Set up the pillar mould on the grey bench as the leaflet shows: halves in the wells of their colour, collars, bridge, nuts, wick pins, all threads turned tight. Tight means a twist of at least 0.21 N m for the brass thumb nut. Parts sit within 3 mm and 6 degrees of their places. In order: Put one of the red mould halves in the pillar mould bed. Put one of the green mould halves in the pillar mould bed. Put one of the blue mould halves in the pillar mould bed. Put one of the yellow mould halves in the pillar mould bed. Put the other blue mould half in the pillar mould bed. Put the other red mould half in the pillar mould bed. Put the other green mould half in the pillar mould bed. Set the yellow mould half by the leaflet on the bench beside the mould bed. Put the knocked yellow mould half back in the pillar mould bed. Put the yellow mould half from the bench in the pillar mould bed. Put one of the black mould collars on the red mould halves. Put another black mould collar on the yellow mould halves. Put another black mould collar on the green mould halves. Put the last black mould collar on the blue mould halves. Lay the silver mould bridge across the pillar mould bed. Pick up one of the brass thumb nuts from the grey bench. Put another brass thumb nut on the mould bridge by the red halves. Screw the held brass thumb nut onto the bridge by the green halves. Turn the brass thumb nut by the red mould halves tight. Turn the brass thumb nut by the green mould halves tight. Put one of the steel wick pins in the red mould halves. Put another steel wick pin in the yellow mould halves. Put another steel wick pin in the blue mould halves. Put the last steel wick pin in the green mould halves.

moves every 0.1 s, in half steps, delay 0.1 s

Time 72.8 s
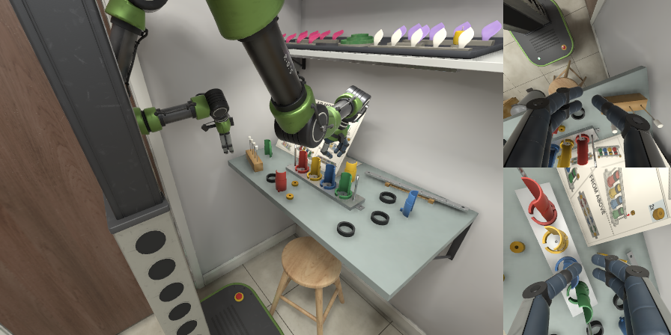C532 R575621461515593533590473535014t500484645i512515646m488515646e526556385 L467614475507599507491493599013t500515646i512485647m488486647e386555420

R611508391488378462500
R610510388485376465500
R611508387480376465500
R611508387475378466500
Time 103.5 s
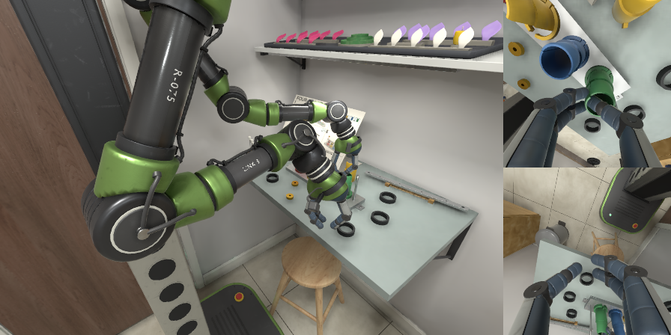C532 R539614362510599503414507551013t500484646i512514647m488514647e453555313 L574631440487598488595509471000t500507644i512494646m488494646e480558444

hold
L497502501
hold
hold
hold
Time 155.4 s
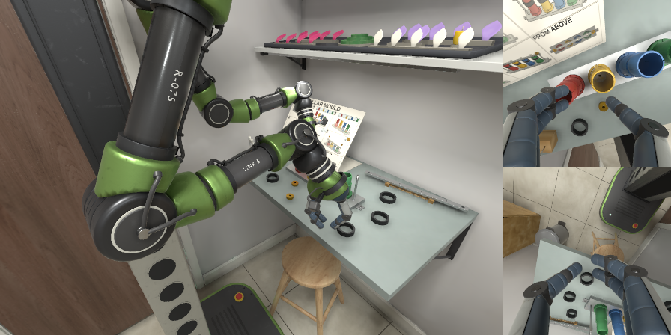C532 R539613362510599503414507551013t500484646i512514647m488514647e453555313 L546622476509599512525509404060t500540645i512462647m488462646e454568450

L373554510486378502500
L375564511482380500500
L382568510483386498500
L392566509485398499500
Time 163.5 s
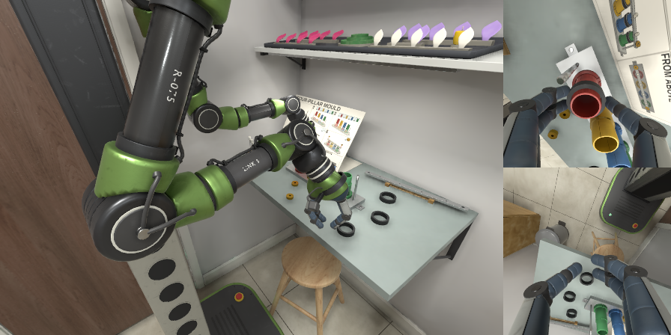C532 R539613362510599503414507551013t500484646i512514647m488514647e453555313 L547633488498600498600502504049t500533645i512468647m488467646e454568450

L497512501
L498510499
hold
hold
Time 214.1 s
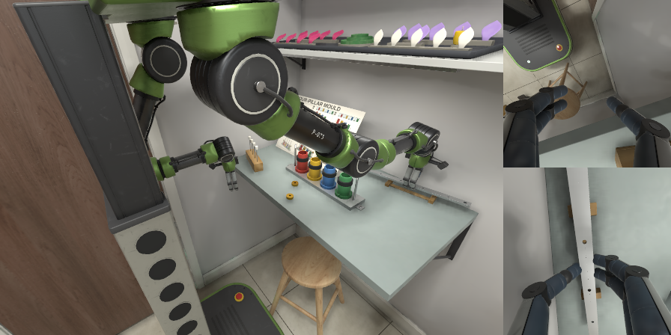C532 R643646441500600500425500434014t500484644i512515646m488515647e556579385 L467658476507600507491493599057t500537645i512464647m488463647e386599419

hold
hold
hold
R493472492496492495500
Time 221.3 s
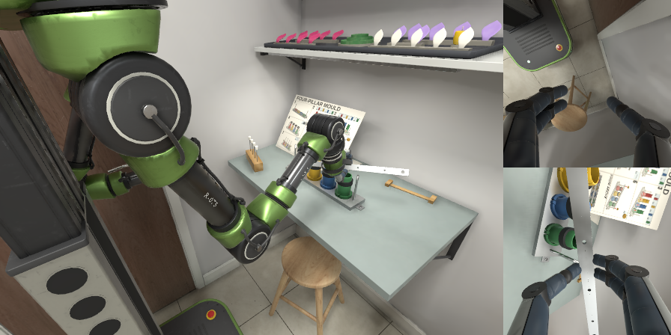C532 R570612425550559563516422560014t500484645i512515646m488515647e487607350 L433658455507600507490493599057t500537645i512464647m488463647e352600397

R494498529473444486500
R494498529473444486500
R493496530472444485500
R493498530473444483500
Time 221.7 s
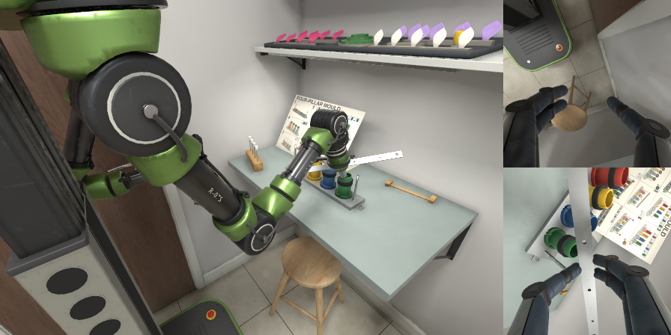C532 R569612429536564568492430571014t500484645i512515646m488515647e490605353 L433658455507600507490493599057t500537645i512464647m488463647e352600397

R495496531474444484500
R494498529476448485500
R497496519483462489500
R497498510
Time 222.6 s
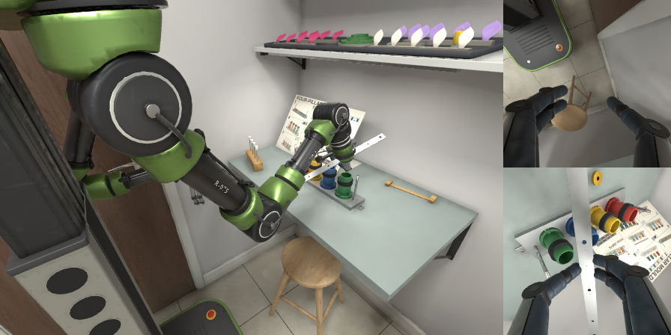C532 R568612435519573566459445573014t500484645i512515646m488515647e494602359 L433658455507600507490493599057t500537645i512464647m488463647e352600397

R496496521485464490500
R494496529478450486500
R493496530476446485500
R493496530476444485500
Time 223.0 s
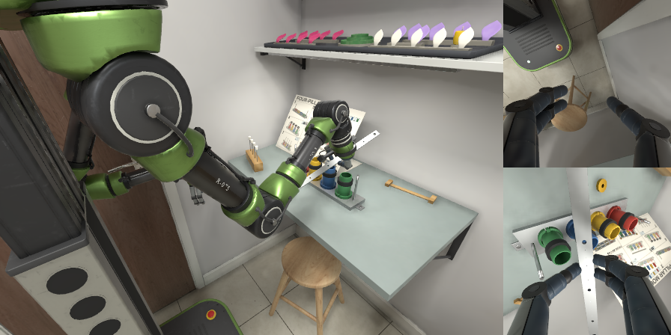C532 R567612438511578562444453568014t500484645i512515646m488515647e496599362 L433658455507600507490493599057t500537645i512464647m488463647e352600397

R495496531476444485500
R495498531477444483500t500522490
R494498533477444483500
R492498532477442483500
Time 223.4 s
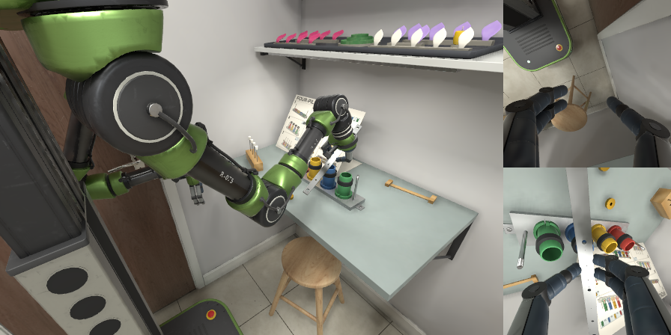C532 R566613443500584554424465555014t500484645i512515646m488515647e498596366 L433658455507600507490493599057t500537645i512464647m488463647e352600397

R494496533477442483500
R492496532477442483500
R494496533477444483500
R492498532477444483500
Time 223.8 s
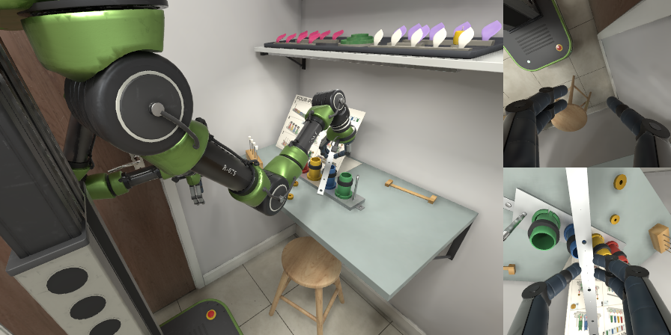C532 R565613449492591540406480527014t500484645i512515646m488515647e500591372 L433658455507600507490493599057t500537645i512464647m488463647e352599397

R491498534479442484500
R491500534479442484500
R492498532479442484500
R492500532479442484500
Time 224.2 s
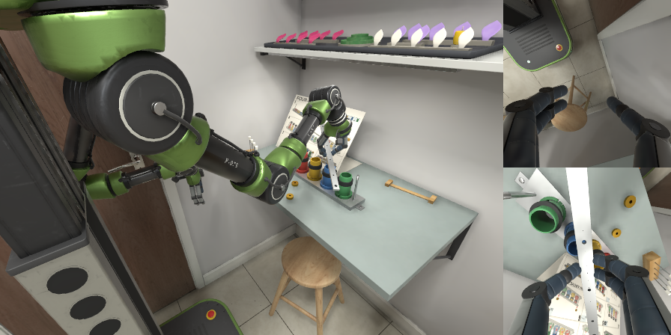C532 R564613454490596525401490498014t500484645i512515646m488515647e501587378 L433658455507600507490493599057t500537645i512464647m488463647e352599397

R491500534479442484500
R492504532481444485500
R491508531481446485500
R492514525484452487500
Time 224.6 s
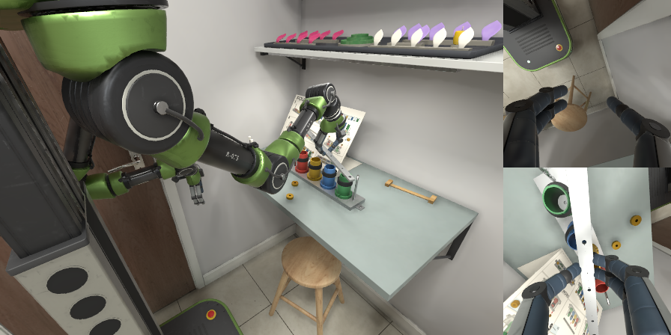C532 R563614459492599510406496468014t500484645i512515646m488515647e501583382 L433658455507600507490493599057t500537645i512464647m488463647e352599397

R493516521488458489500
R495522513491470491500
R496524507
R497520501
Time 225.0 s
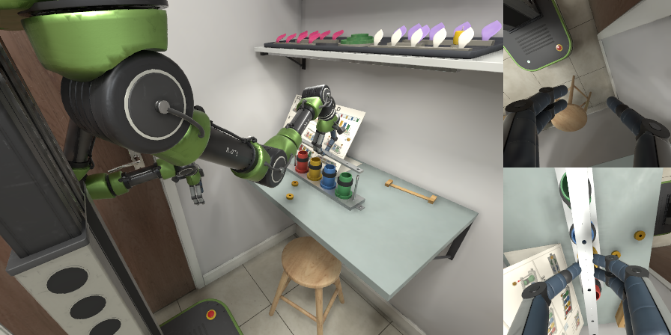C532 R562617463497600501415498448014t500484645i512515646m488515647e500582384 L433658455507600507490493599057t500537645i512464647m488463647e352599397

R498510499500496500500
R499502497500498500500
hold
hold
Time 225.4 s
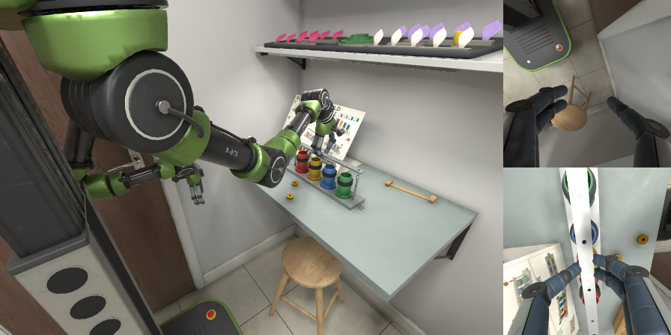C532 R562619463497600500416498446014t500484645i512515646m488515647e500582384 L433658455507600507490493599057t500537645i512464647m488463647e352599397

R499498497
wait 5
R500498496
hold
hold
R499498497
R499500497497500501500
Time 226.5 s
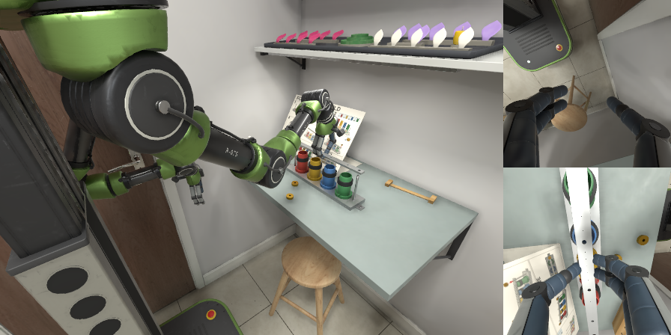C532 R562620463497600500416498446014t500484645i512515646m488515647e500582384 L433658455507600507490493599057t500537645i512464647m488463647e352599397

R498502499496500500500
R498504499
R498506499496500498500
R498506499
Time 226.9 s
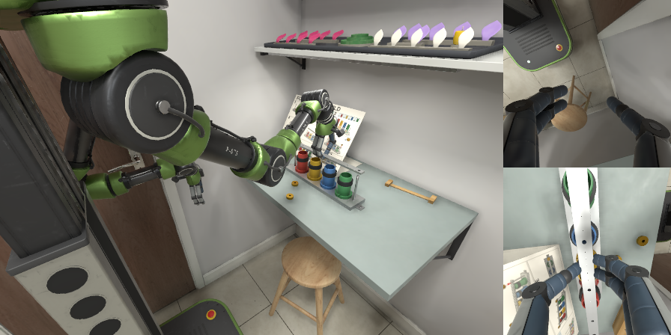C532 R562621463498600498416497446014t500484645i512515646m488515647e500582385 L433658455507600507490493599057t500537645i512464647m488463647e352599397

R499506497i500478489m500477489
R500504496
R500504496
R501502498500502500500
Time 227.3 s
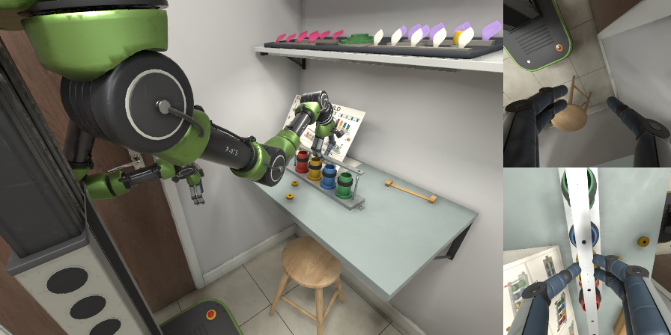C532 R562622463498600498416497446014t500484645i512515646m488514647e500582385 L433658455507600507490493599057t500537645i512464647m488463647e352599397

hold
R498498499
hold
hold
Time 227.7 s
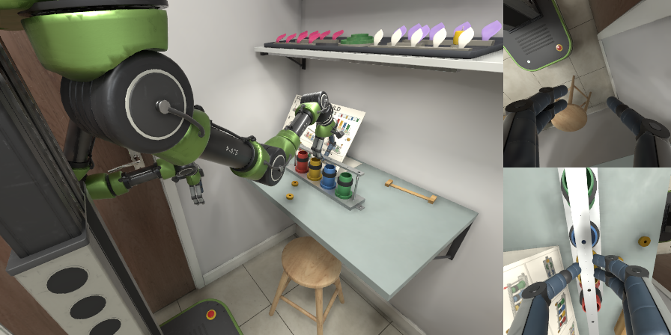C532 R562622463498600497416497446014t500484645i512514646m488514647e500582385 L433658455507600507490493599057t500537645i512464647m488463647e352599397

R497498496502498501500
hold
R500498496
R500498496
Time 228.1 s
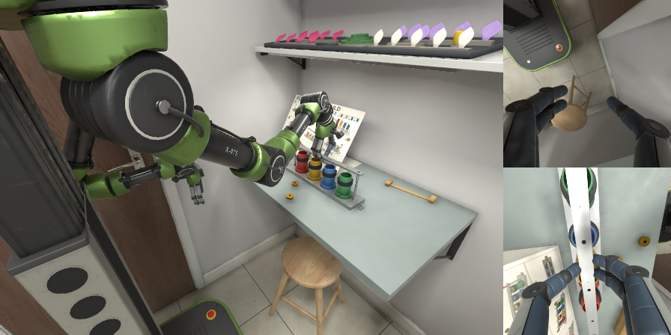C532 R562622463497600498416497446014t500484645i512514646m488514647e500582384 L433658455507600507490493599057t500537645i512464647m488463647e352599397

hold
R499500497
R499504497502502501500
R499506497
R499508497504500502500
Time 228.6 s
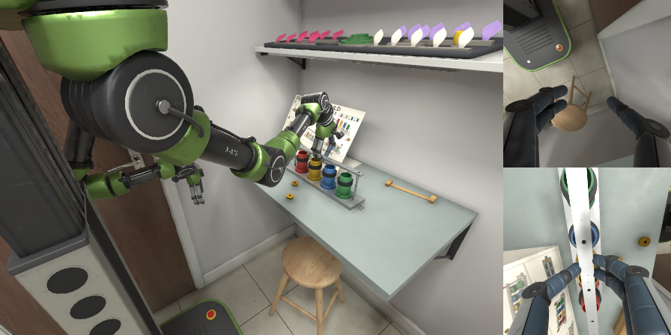C532 R562623463497600498416497446014t500484645i512514646m488514647e500582384 L433658455507600507490493599057t500537645i512464647m488463647e352599397

R501506498
hold
R499500497
hold
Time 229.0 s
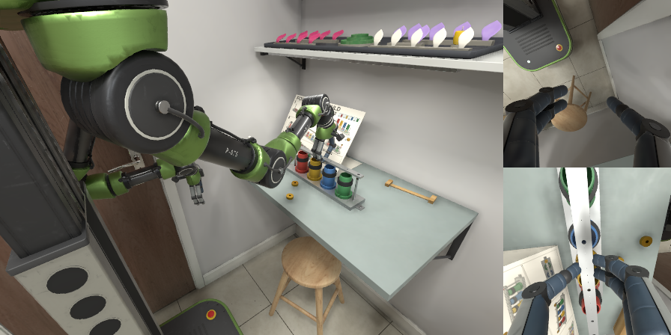C532 R562624463496600500416497446014t500484645i512514646m488514647e500582384 L433658455507600507490493599057t500537645i512464647m488463647e352599397

R496500495500502500500
R497500496
hold
R499502497
R501506498502498501500
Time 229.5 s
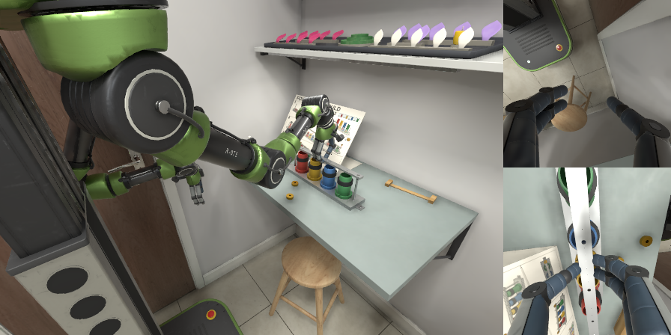C532 R562625463496600499416497447014t500484645i512514646m488514647e500583384 L433658455507600507490493599057t500537645i512464647m488463647e352599397

R499508497
hold
hold
hold
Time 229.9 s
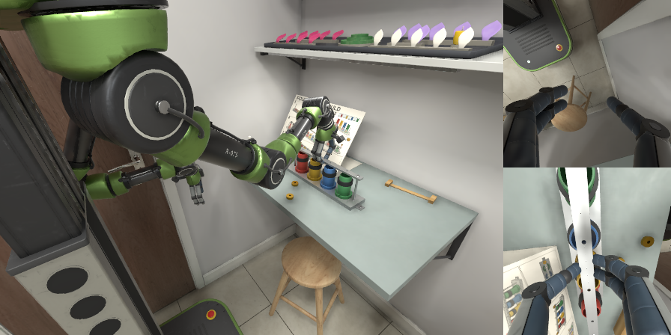C532 R562626463496600500416497446014t500484645i512514646m488514647e500583383 L433658455507600507490493599057t500537645i512464647m488463647e352599397

hold
R499500497
R500502496
R500504496
R501504498
hold
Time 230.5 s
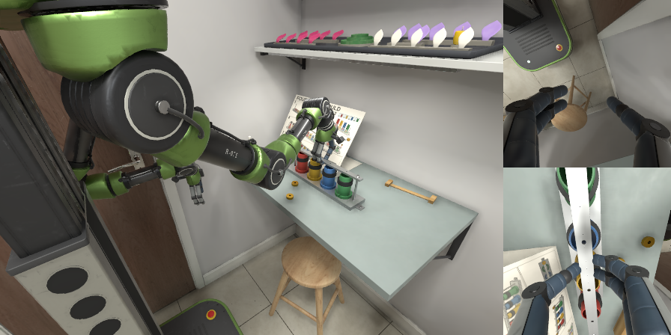C532 R562627463496600500416497446014t500484645i512514646m488514647e500583383 L433658455507600507490493599057t500537645i512464647m488463647e352599397

R498502499
hold
R496504498
R497504496
R497506496
R498506495
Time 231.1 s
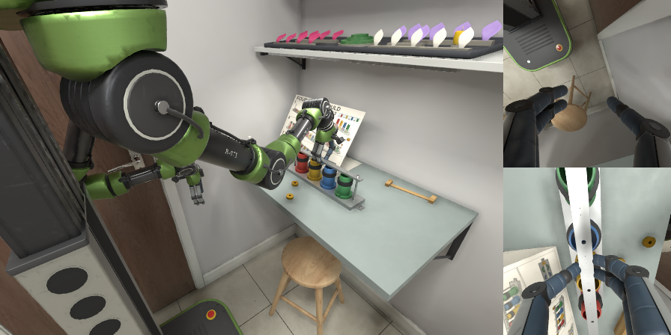C532 R562627463496600500416497446014t500483645i512514646m488514646e500583383 L433658455507600507490493599057t500537645i512464647m488463647e352599397

R498508495
R500508496m500479490
R499510497
hold
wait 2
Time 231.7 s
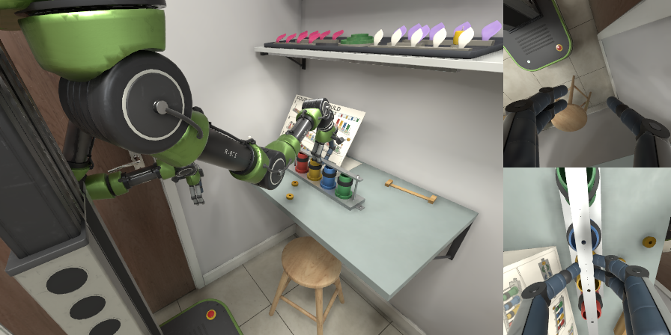C532 R562627463496600500416497446014t500483645i512514646m488514646e500583383 L433658455507599507490493599057t500537645i512464647m488463647e352600397

R499508497
R497502496
R497498496499500502500
R497494496
R499496497
R498498499
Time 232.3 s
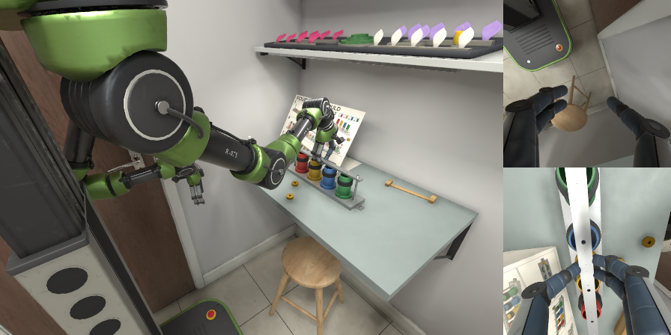C532 R562627463495600500416496446014t500483645i512514646m488514646e500583383 L433658455507600507490493599057t500537645i512464647m488463647e352600397

R498500499
R496500498
R496502498
R497502496
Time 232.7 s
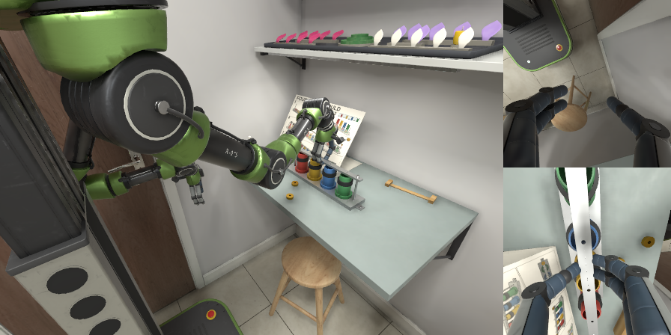C532 R562627463495600500416496446014t500483645i512514646m488514646e500583383 L433658455507600507490493599057t500537645i512464647m488463647e352599397

R500500496
R500500496
R500500496
R502500496
R501502498
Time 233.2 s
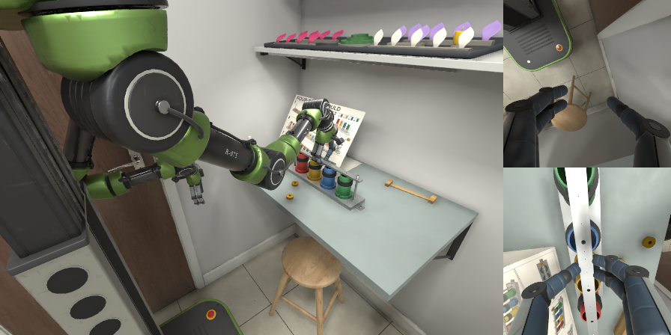C532 R562628463495600500416496446014t500483645i512514646m488514646e500583383 L433658455507600507490493599057t500537645i512464647m488463647e352599397

hold
R500500500
R499500497
hold
R497500496
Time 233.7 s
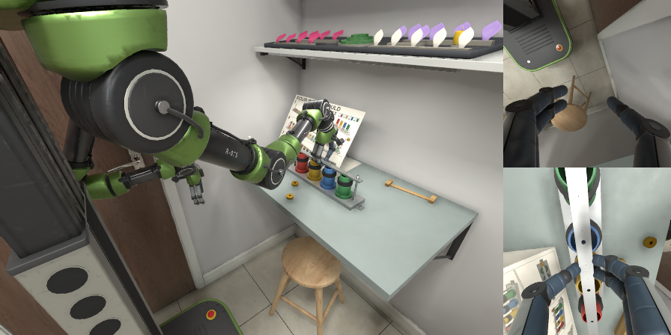C532 R562628463495600500416496446014t500483645i512514646m488514646e500583383 L433658455507600507490493599057t500537645i512464647m488463647e352599397

hold
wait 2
Rt500513495i500488495m500488496
R499502497t500501500i500499500m500499500
Rt500499500i500501500m500501500
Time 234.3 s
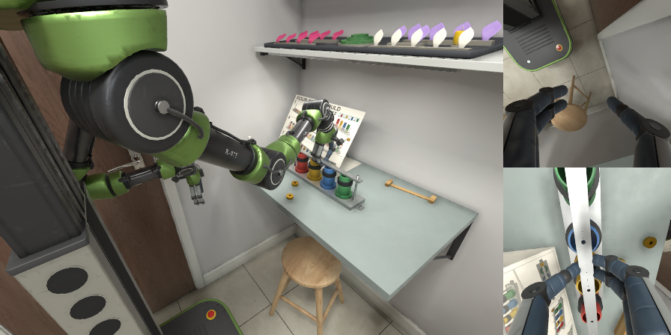C532 R562628463495600500416496446015t500483645i512515646m488514647e500583383 L433658455507600507490493599057t500537645i512464647m488463647e352599397

Rt500498500i500503500m500503500
Rt500497500i500503500m500503500
Rt500497500i500504500m500504500
Rt500497500
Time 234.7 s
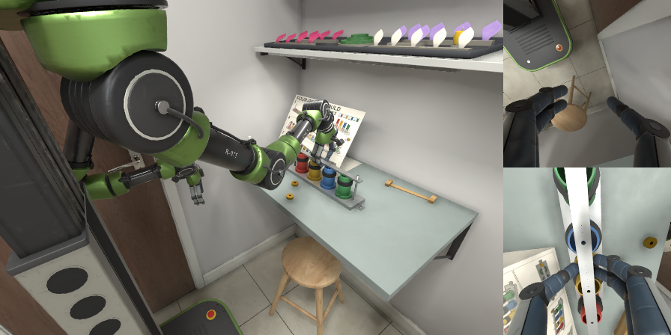C532 R562629463495600500416496446022t500479645i512518646m488518647e500583383 L433658455507600507490493599057t500537645i512464647m488463647e352600397

Rt500499500i500503500m500504500
Rt500499500
Ri500502500
R499486497
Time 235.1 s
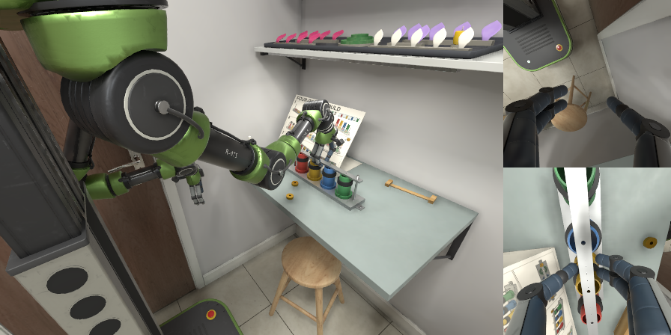C532 R562629463495600500416496446026t500478645i512521646m488521647e500583383 L433658455507600507490493599057t500537645i512464647m488463647e352599397

R499464497
R489448492503500499500t500495500i500505501m500504500
R463442476506498497500
R433462456508496497500t500496500m500504500
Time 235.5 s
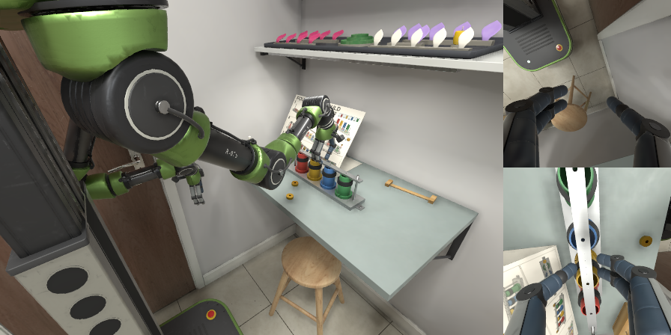C532 R561623462496600501416497446033t500474645i512524647m488524647e499585382 L433658455507600507490493599057t500537645i512464647m488463647e352599397

R405498439510492498500i500502500
R389536428511490501500
R381570429507490504500
R385584435503492504500
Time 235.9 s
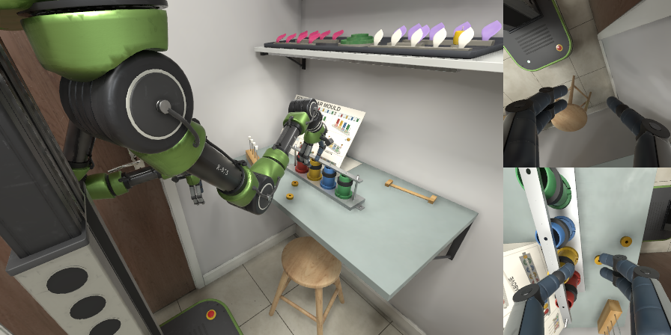C532 R545625452497600507419501442036t500473645i512526647m488526647e488599370 L433658455507600507490493599057t500537645i512464647m488463647e352599397

R394588444495494502500
R406578455490496497500
R425564467488498494500
R446544478489500492500
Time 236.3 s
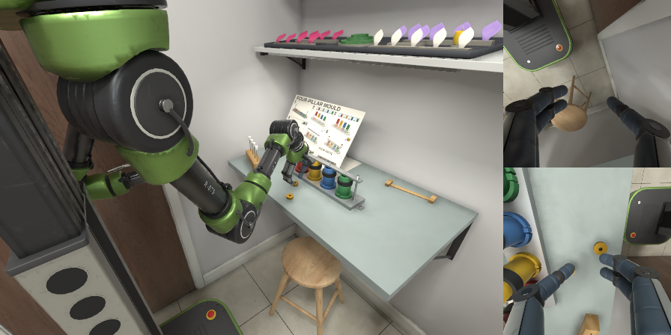C532 R530637445497600504420500440036t500473645i512526647m488526647e479606361 L433658455507600507490493599057t500537645i512464647m488463647e352600397

R468524488
hold
hold
R497500496
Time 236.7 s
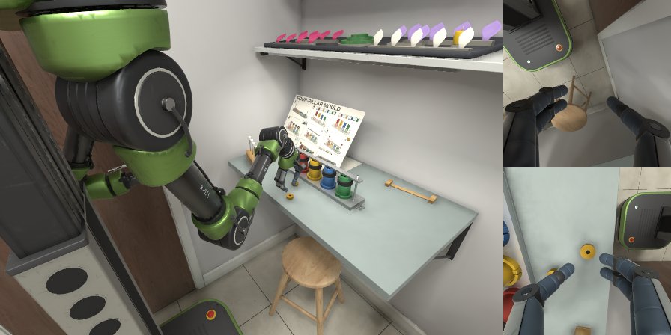C532 R525642443500600500420500440036t500473645i512526647m488526647e475608358 L433658455507600507490493599057t500537645i512464647m488463647e352600397

hold
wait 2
R504514493
R506528488
R507542486
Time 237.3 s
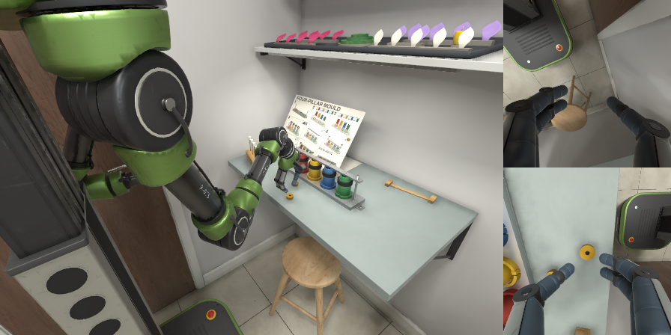C532 R526643443500600500420500440036t500473645i512526647m488526647e475608357 L433658455507600507490493599057t500537645i512464647m488463647e352600397

R504548488
R501548494
R500542496
R499528497
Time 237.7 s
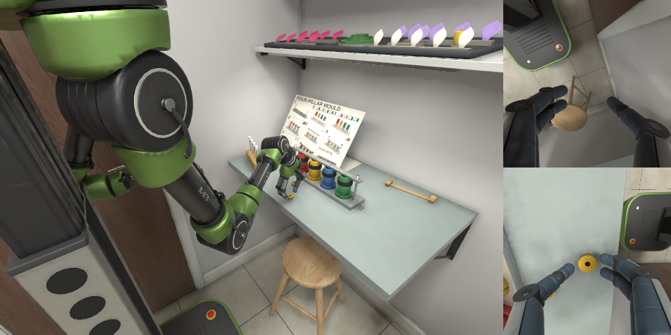C532 R526651442500600500420499440036t500473645i512526647m488526647e474609355 L433658455507600507490493599057t500537645i512464647m488463647e352600397

R499516497
hold
Rt500504500i500495500m500495500
Rt500505500
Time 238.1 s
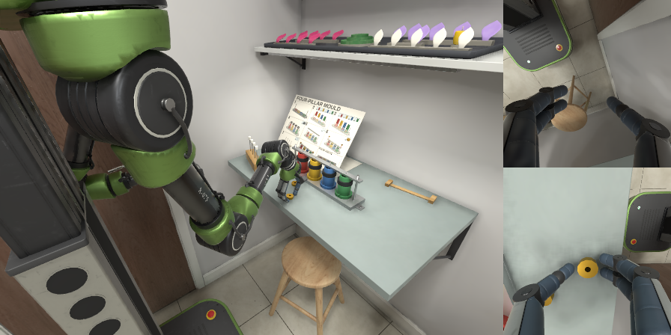C532 R526653441500600500420500440036t500473645i512526647m488526647e474609355 L433658455507600507490493599057t500537645i512464647m488463647e352600397

Ri500495500m500495500
Rt500505500i500495500m500494500
Rt500505500i500495500m500495500
Rt500505500i500495500m500494500
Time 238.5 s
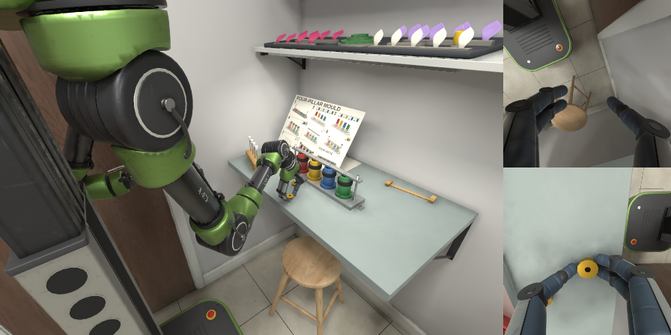C532 R526653441500600500420500440024t500479646i512519647m488520647e474609355 L433658455507600507490493599057t500537645i512464647m488463647e352600397

Rt500499500i500495500m500499500
Rt500501499i500499499m500498499
Rt500505498i500497499m500495498
Rt500510497i500496498m500493498
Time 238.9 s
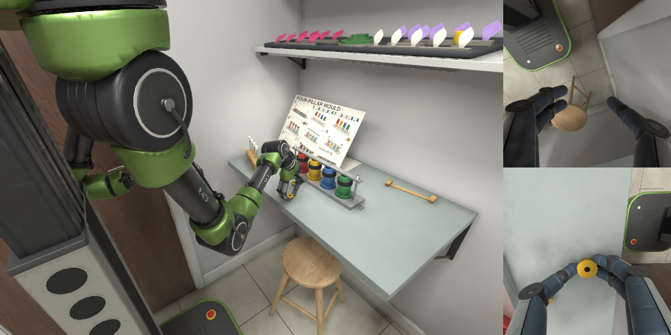C532 R526653441500600500420500440023t500478646i512517647m488519647e474609355 L433658455507600507490493599057t500537645i512464647m488463647e352600397

R498496499t500511497i500494498m500492498
R498484499
R498470499m500492497
R499462497t500508497i500493498
